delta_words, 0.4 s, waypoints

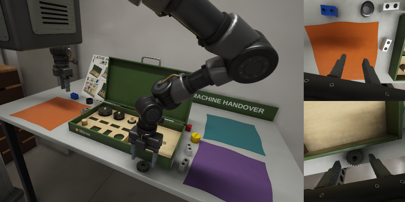R 13 450 452, 0 100 0, 92 0 -38, 70. L -441 359 838, 0 100 0, 80 0 -60, 41. Base. Camera 491, 4 42 91, 100 -10 0

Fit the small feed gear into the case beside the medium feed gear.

R right 1 down 27 near 2 tipaway 0 L right 0
